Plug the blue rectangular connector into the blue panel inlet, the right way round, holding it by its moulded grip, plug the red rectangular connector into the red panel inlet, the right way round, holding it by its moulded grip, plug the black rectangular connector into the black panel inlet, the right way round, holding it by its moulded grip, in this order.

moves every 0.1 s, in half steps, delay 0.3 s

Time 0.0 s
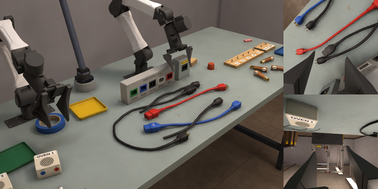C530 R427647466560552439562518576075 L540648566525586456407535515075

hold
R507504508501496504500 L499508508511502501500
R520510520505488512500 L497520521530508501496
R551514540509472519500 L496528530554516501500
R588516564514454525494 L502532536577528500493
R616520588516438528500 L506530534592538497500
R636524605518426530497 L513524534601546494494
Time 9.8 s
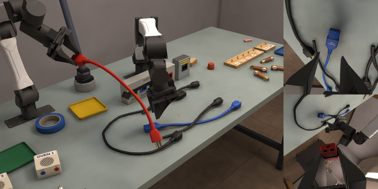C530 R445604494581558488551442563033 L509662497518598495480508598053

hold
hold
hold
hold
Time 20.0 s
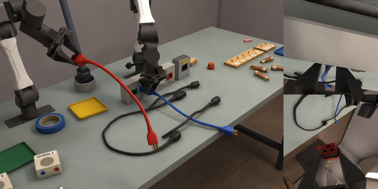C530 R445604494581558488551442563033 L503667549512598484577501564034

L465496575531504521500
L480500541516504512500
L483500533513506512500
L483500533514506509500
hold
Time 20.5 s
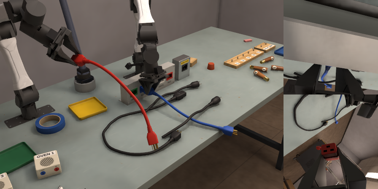C530 R445604494581558488551442563033 L504667549513598484577501564034

hold
L493502517508502506500
L504504502504498502500
L508504503510496502500
L507502508515496503500
L501498510
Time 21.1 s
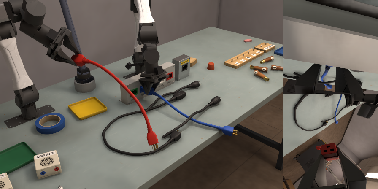C530 R445604494581558488551442563033 L504667549512598483576502564034

L496496514510500502500
hold
L493498514
L490498519507502502500
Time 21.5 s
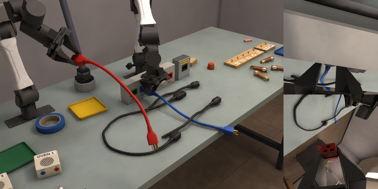C530 R445604494581558488551442563033 L505668549512599488576499565034

L485498526508502503500
L482500534512504505500
L479500542517504507500
L475498554520504511500
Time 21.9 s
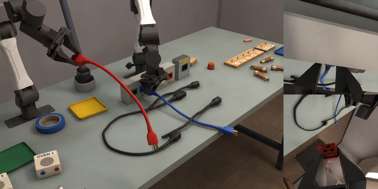C530 R445604494581558488551442563033 L504667549512599488576498565034

L468494567526504515500
L460494588535502520500
L455496600542502521500
L465498575533502517500
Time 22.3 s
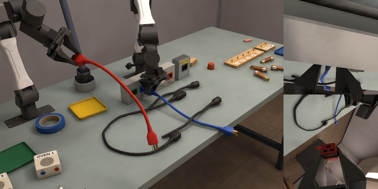C530 R445604494581558488551442563033 L504667549513598487577498564034

L477498547520502511500
L483496539516502510500
L483496539
hold
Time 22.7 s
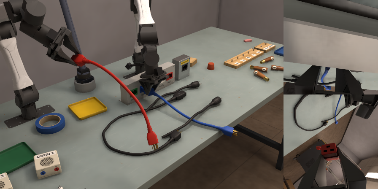C530 R445604494581558488551442563033 L504668550513598487577498564034

hold
L483498554520502511500
L484496570525500513500
L481496588533502514500
L476496603539504514500
L465494600540502518500
L452492597539502524500
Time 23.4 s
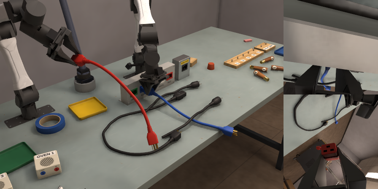C530 R445604494581558488551442563033 L504668550512598486576500565034

L452490619549502523500
L455488640559504523500
L449488642559504525500
L448488630555502527500
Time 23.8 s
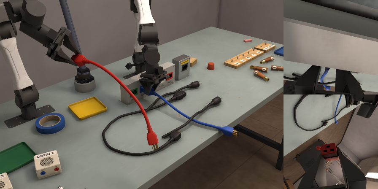C530 R445604494581558488551442563033 L504668550512598485576501565034

L463492580534502518500
L482496531514504507500
L487496519510504505500
L489498520510504505500
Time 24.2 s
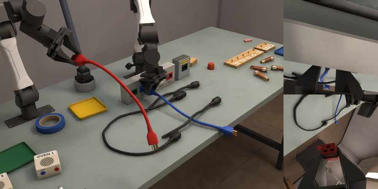C530 R445604494581558488551442563033 L504668550512598485575501566034

L487498522
hold
L485498526
L482494540518504511500
L475492554527504516500
L463492561530504522500
L451492569531502526500
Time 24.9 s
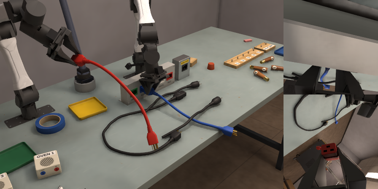C530 R445604494581558488551442563033 L504668549513598484575501566033

L448494569529502528500
L447498570
L453500580532504525500
L459502594538504523500
L462498609545506519500
L461492623551508519500
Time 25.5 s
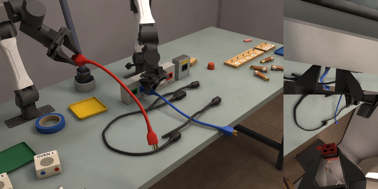C530 R445604494581558488551442563033 L504668550512598486576500566033

L453488626554506522500
L455486610548506522500
L471490567529504515500
L487494525510504505500
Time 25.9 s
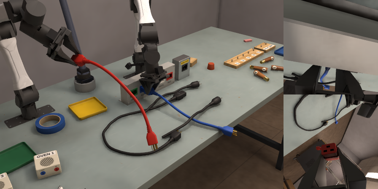C530 R445604494581558488551442563033 L503668551511598487576501565033

L492496515505502503500
L492496515
L492496515
hold
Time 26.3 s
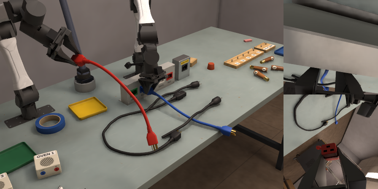C530 R445604494581558488551442563033 L503668551511598486576501565033

hold
hold
hold
hold
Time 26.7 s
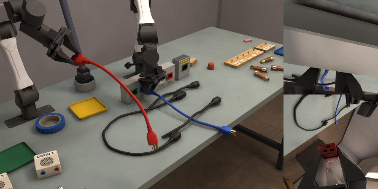C530 R445604494581558488551442563033 L503668551511598486576501565033

hold
hold
hold
hold
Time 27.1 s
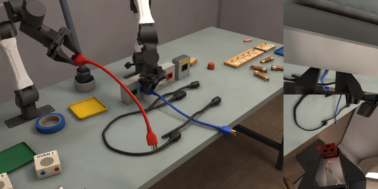C530 R445604494581558488551442563033 L503668551512598486576501565033

L478496548519504510500
L464496581533504517500
L444490628552504526500
L422480679574502536500
L400458730597500548500
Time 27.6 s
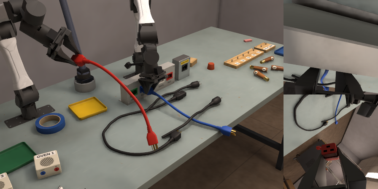C530 R445604494581558488551442563033 L503668551511598486576501565033

L378434778621498560500
L368412800633494568500
L354396817643492577500
L351392817646490580500
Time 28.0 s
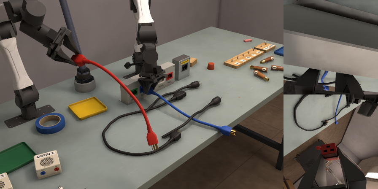C530 R445604494581558488551442563033 L501668553511599487576500565033

R500500500500500500500 L500500500500500500500
hold
hold
hold
